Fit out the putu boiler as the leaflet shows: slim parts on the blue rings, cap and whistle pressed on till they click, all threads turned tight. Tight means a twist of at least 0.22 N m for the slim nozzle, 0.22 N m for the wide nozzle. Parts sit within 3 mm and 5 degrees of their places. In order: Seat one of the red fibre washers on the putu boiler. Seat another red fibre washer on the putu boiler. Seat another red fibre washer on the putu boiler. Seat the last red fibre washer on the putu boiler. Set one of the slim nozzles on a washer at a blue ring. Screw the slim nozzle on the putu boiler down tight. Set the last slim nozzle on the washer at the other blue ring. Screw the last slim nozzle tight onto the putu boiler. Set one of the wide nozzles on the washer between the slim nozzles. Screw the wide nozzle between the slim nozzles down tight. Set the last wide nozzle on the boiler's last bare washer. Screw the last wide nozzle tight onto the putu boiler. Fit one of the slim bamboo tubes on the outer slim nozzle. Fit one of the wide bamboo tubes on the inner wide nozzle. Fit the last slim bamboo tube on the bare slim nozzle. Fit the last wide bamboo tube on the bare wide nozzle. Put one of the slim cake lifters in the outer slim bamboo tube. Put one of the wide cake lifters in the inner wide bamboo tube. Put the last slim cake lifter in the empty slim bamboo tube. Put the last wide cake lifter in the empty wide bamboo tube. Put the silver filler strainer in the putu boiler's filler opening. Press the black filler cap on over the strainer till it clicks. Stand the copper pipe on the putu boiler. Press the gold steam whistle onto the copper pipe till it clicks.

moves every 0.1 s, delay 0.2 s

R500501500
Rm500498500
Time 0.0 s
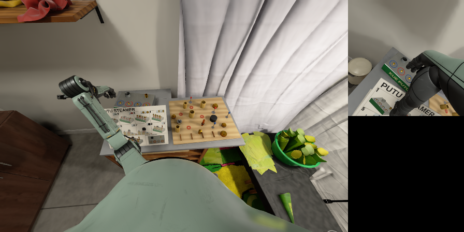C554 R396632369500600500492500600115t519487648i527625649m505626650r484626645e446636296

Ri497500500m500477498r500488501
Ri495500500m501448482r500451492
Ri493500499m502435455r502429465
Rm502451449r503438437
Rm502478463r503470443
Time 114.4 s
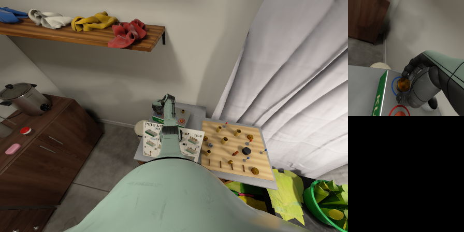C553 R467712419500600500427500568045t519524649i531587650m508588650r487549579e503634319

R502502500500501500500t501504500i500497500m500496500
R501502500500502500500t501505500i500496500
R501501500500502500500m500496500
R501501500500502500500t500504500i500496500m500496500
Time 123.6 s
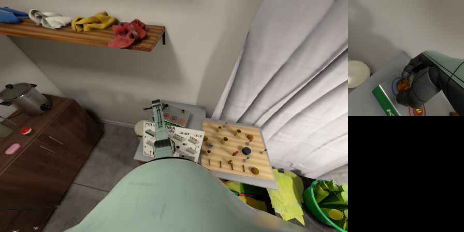C553 R466712419500600501493499600045t519524648i531588650m508587650r487549578e495646305

R502501500500474501500
R502501500500474501500
R502501500499474501500
R501501500499475501500
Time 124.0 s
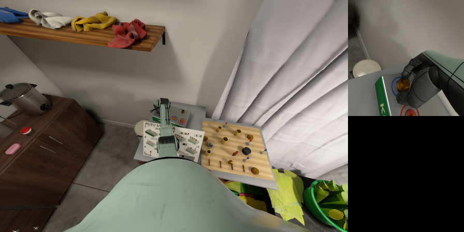C554 R467712419500600501451500587045t519524648i531588650m508587650r487549579e500641312

R502501500500482500500
hold
R501501500499499501500
R501501499499500501500
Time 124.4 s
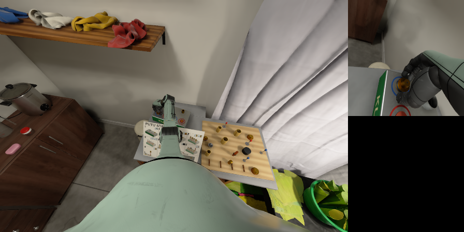C554 R467712419500600501427500568045t519524648i531588650m508587650r487549579e502634318

Ri500499500m500499500
Rt500504500i500495500m500496500
R501502501500501500500t500505500m500495500
R501502501500502500500i500494500m500495500
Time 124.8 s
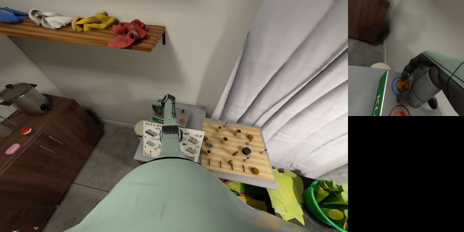C554 R467712419500600500427500568044t519524648i531587650m508587650r487549579e503634319

Rt500504500i500494500m500495500
R501501500500502500500t500503500i500499500m500495500
R501501500500503500500t500501500i499498499m500499499
R501502500499504500500t501506499i499496499m500497499r500500499
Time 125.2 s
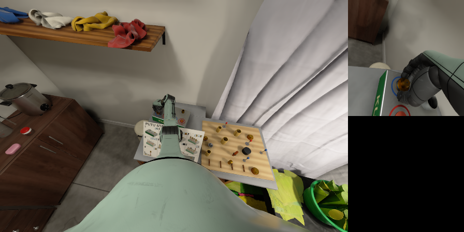C554 R467712419500600500428500570034t519528649i531582650m508582650r487549579e503635318

R502502500499507500500t501510498i499494499m500495498r500500496
R502501500500514500500i499494499
R501501500501521500500t501511498i499493499m500494498r500500496
R501501500501525500500t501511498i499492498m500493498r500500497
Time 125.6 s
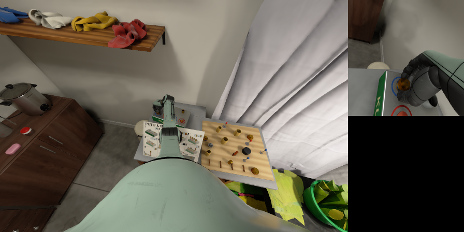C554 R467712419500600499436500576033t519530648i531581650m508581650r487549577e502639314

R501501500500526500500t502513497r500500497
R501501500500525500500t502515497i499491498m500492498r500500497
R501501500500525500500m500492497r500501497
R501501500500526499500r500501497
